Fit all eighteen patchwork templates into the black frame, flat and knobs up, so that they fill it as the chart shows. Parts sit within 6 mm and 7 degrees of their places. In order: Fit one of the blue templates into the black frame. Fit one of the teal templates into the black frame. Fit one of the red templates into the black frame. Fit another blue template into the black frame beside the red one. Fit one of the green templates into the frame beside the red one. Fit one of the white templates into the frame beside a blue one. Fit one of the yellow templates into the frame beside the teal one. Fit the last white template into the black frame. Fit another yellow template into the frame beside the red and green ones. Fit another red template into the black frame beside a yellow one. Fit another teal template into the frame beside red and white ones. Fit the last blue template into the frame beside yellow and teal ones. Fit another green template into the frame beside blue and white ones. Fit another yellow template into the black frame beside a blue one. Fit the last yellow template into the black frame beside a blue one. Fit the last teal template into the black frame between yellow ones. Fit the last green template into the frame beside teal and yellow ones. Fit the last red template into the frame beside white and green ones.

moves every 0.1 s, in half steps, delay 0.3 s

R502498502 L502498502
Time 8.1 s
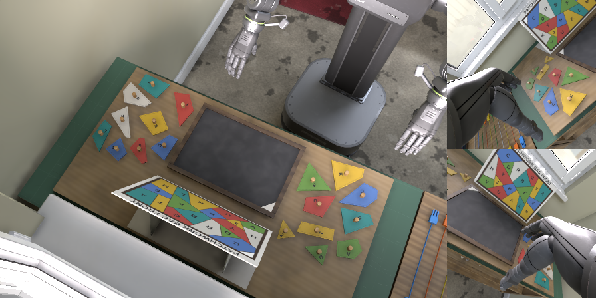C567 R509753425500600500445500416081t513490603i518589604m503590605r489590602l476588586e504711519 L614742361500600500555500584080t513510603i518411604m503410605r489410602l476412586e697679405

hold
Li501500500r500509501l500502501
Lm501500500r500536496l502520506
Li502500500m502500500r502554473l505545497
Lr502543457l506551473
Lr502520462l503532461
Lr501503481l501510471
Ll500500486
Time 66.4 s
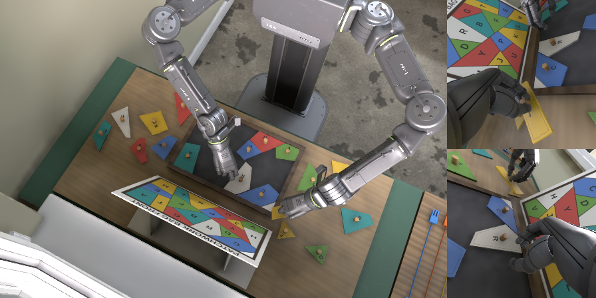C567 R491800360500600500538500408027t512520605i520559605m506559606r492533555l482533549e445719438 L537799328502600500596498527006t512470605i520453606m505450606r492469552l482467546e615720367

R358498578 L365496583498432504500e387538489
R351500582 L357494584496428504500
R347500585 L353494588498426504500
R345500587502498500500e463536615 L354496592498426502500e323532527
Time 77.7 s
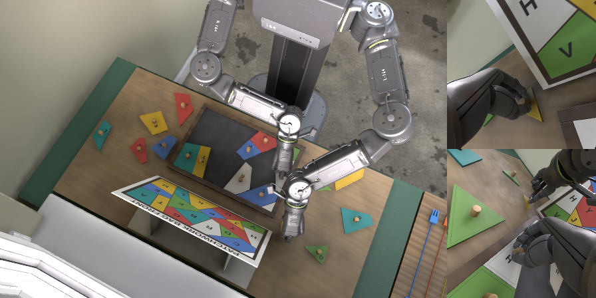C567 R540809359498600501484500401007t513529605i520548605m505550605r492531553l483533547e480752420 L539811311500600500510500599007t513470604i520452605m506449605r492466553l482467547e602731364

hold
hold
Lr500501501
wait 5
R500500502t500503499i500499500m500498499
Rt500499500i500499500m500499500
Ri500501500m500501500
R500500502t500499500i500502500m500502500
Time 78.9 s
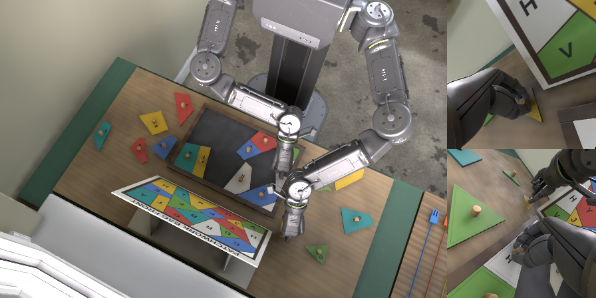C567 R540809359498600501484500401007t513529605i520548605m505550605r492531553l483533547e480752420 L539811311500600500510500599007t513471605i520452605m506449605r491469553l482466546e602731364

Rt500498500i500503500m500503500
R500498502t500497500i500503500m500503500 L500496504
R500484502t500492500i500508500m500507500r500501501l500500501 L500484504
R498468504 L500470504500502500500
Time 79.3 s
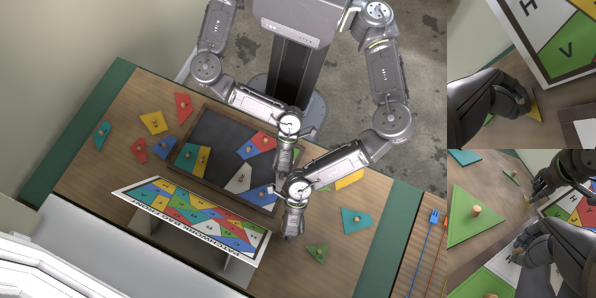C567 R541809359498600501484500401011t513527605i520550605m505552605r492531553l483533547e480753420 L539811311500600500510500599007t513471605i520452605m506449605r491469553l482466546e602731364

R489452505500500498500i500506500l500500501e480464494 L499452512500512500500
R475444508498500496500r500501500l500500502e464444494 L496442524500526502500
R445454511r500501500e441428502 L494442542500550502500
R412472517500502498500e422440518 L490450559500574500500
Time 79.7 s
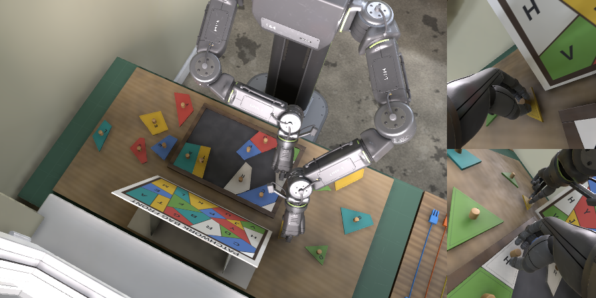C567 R540806359498600501484500401026t513520605i520558605m505559605r492532554l482533548e479750420 L540807311500600500512500599007t513471605i520452605m506449605r491469553l482466546e604729364

R379486522r500501501e402462541 L489468573500594500500
R355494526500504498500e385472561 L488484583500608500500
R342498529t500501500 L487492589502614500500e543486512
R338500528500504500500r500501501 L487496589502616502500e531500509
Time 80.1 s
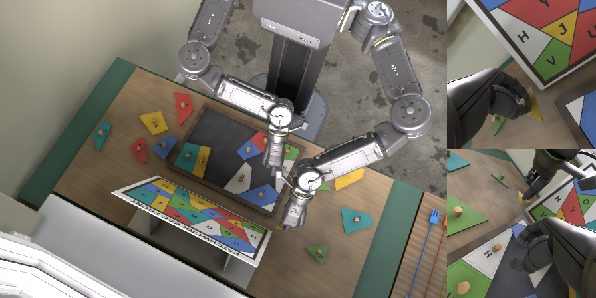C567 R528800362500600500484500401027t513519605i520559605m505559606r492533554l482533550e467741422 L538799319500600500546500589007t512471605i520452605m506449605r491469553l482466546e613723366

R338500530e398488592 L485496589500616502500
R336500528502504500500e408496599 L485496587500616504500
R336498528e418496602 L485496589500618502500
R336498528e430490600 L485498591502620502500
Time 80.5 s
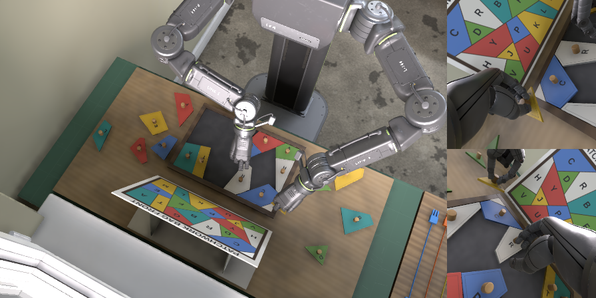C567 R505800366500600499482499402026t513520605i520559605m505559606r492533555l482533550e452738432 L537798332501600500587499549007t512471605i520452605m506449605r491469553l482466546e619722367

R336498530500504502500e440484597 L485498591504620502500
R336498530e451480590 L485498591504620502500
R338500530500504502500e459482586 L485498591504618502500
R338500528500504500500e468482575 L487500591504618502500
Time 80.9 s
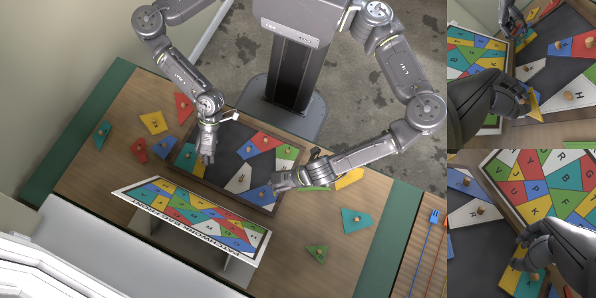C567 R475800371500600500481500402026t513520605i520559605m505559606r492534556l482533550e435736453 L534798348501600499597498476007t512471605i520452605m506449605r491469553l482466546e620729368

R338500528 L487508589502616500500e421514484
R340502528500504500500 L488518585502610500500e413514485
R351514527 L489526571502594500500e419514490
R365522525500504502500 L493530556502574500500e432512495
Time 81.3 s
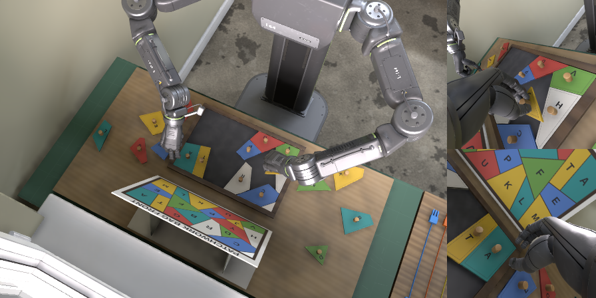C567 R448800376500600500479500402026t513520605i520559605m505559606r492534556l482533550e429733467 L532799362500600499561499421007t512471605i520452605m506449605r491469553l482466546e611732366

R396526518 L496532536500548500500e450508497
R428528513 L500530522500526500500e466510499
R461520508 L503520510e484514500
Le494510501
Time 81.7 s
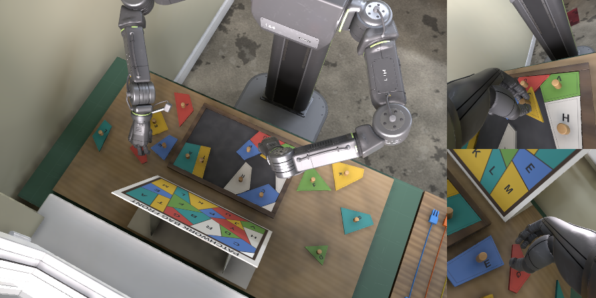C567 R424803380501600500477501403026t513520605i520559605m505559606r492534556l482533550e428732473 L531803372499600500519500402007t512471605i520452605m506449605r491469553l482466546e600734365

hold
L502500502500500500500
hold
hold
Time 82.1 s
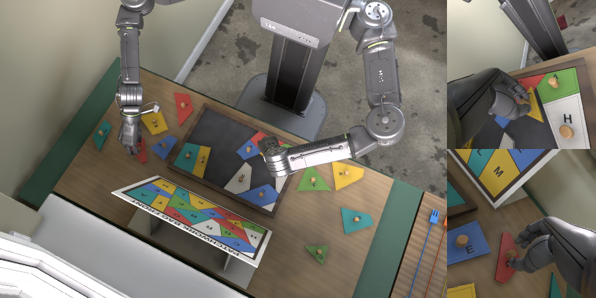C567 R419806381500600500477500403026t513520605i520559605m505559606r492534556l482533550e428733473 L531806373499600500515500401007t512471605i520452605m506449605r491469553l482466546e599735365

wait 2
R506496501 L504500498
R508496499
hold
R504498500
hold
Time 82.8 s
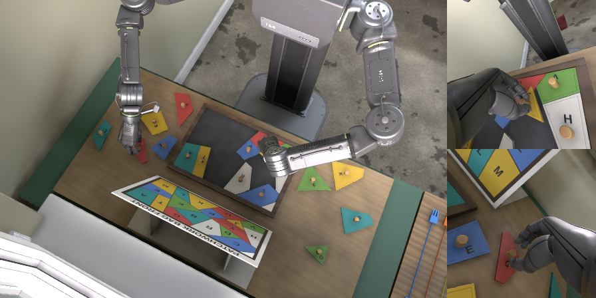C567 R420806381500600500477500403026t513520605i520559605m505559606r492534556l482533550e428733473 L531806373500600500515500401007t512471605i520452605m506449605r491469553l482466546e598735365

hold
R502510502t500505500i500496500m500495500 L504504502497500506500
R500520502498500500500t500506500i500495500 L506508505495500510500
R500526502t500506500i500495500m500494500 L506514503
R502524502t500505500i500495500m500494500 L506514503497500506500
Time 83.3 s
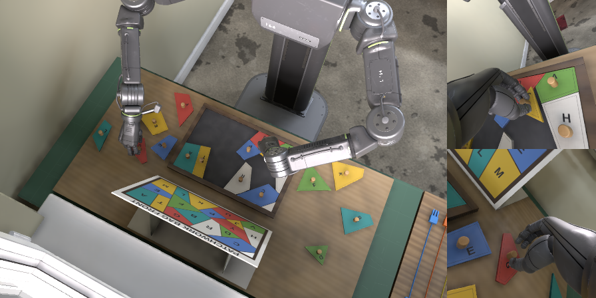C567 R420806381500600500477500403026t513520605i520559605m505559606r492534556l482533550e428733473 L531806373499600500515500401007t512471605i520452605m506449605r491469553l482466546e599735365

R502516502t500505500i500495500m500494500 L506512505
R502508502t500505500i500495500m500494500 L505508507
Rt500501499i500495500m500499499
Rt500500499i500495500
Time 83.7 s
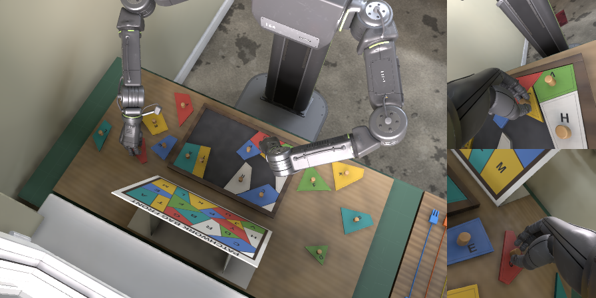C567 R420810381500600500477500403012t513527605i520552605m505551606r492534556l482533550e428735472 L531808373495600498515499401007t512471605i520452605m506449605r491469553l482466546e601737365

Rt500504499i499499500m500497499
Rt500509498i499499499m500495499r500500499l500500499
Rt500510498i499499499r500500497l500500498
Ri499498499
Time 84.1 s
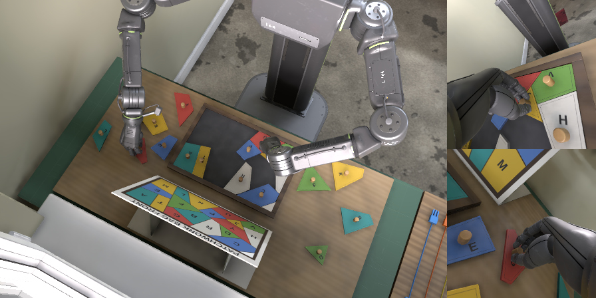C567 R420811381500600500477500403009t513528605i521548606m505550605r492534556l482533550e428735472 L532809374495600498515498401007t512471605i520452605m506449605r491469553l482466546e601737365

Ri499497499m500495498l500500498
Rr500500498l501500498
Rm500496498r499498499
hold
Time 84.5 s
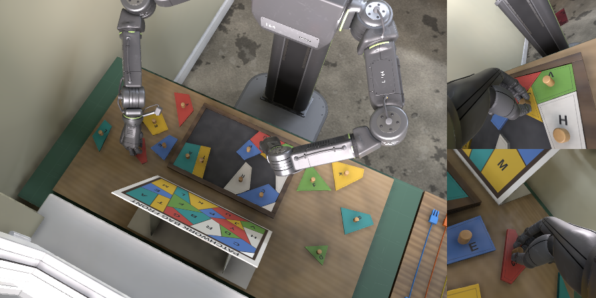C567 R420811381500600500477500403007t513529605i520548606m505549606r492534553l482533548e428735472 L532809374495600498515498401007t512471605i520452605m506449605r491469553l482466546e601737365

hold
hold
Rr500499501
Rm500496499
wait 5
R502486500 L502500502t500496499i500502499m500502499r500501501
R504472500 Lt500499500i500501500m500501500r500501500
R517454496500498500500 Lt500501500i500499500m500499500r500499500
R535442489500494500500 Lt500501500i500498500m500498500r500499499
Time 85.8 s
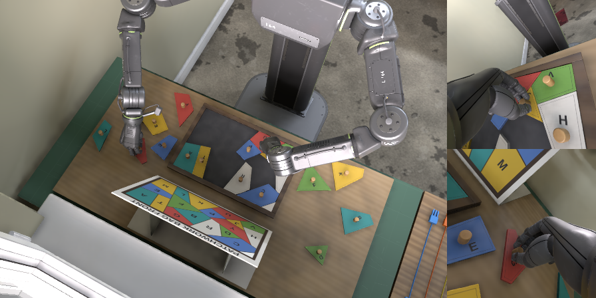C567 R420810381500600500477500403007t513530605i520549606m505550606r492531553l483533546e428735472 L532809374495600498515499401007t512471605i520452605m506449605r491469553l482466546e601737365

R566442478502488500500 Lt500502500i500498500m500498500
R595450469502482500500 L502498500t500502500i500497500m500497500
R621466460500478500500 L502486500t500506500i500494500m500495500r500500501l500500501
R635482455500474500500e516494443 L504470500t500507500i500492500m500494500r500499501l500501502
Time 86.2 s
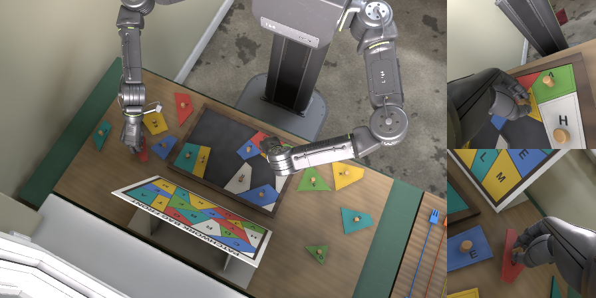C567 R424802379500600500479500402007t513530605i520549606m505550606r492531553l483533546e428732473 L532809374495600498515498401011t512472605i520451605m506447605r492469552l482466546e601737365

R641492452500474500500e523500430 L511452495502496498500m500496500l500501503e510472497
R643496452500472500500e530504423 L519444486503490494500l500501503
R645498452500472498500e534504423 L544454464505476492500r500499501
R645500452500472498500e540510420 L568474444505464492500i500499501
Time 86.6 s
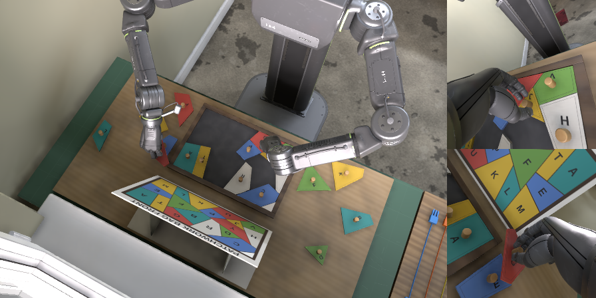C567 R445798371500600500493500400007t513530605i520549606m505550606r492531553l483533546e430731464 L532806374495600498515499401024t512479605i520443605m506441605r492468553l482467547e603735365

R639500453500474500500e544506420 L596488421505450494500l500500501
R631498457498476500500e548508422 L616494405502440496500i500499500r500499501
R606506466498480500500 L627498398500434498500
R579516478498486498500 L631498394500432500500
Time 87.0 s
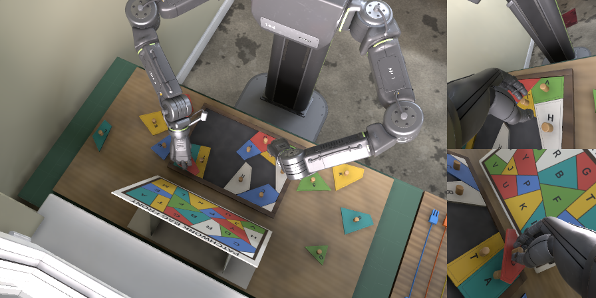C567 R465798364500600501507501400007t513530605i520549606m505550606r492531553l483533546e434732455 L539800367499600500529500404026t512480605i520441606m506441605r492467554l482467549e608731365

R545524488 L631500394500432500500
R522530496 L631500394500432498500e571500537
R506532501 L631502394498432498500e553496529
R502530502 L629504396498432498500
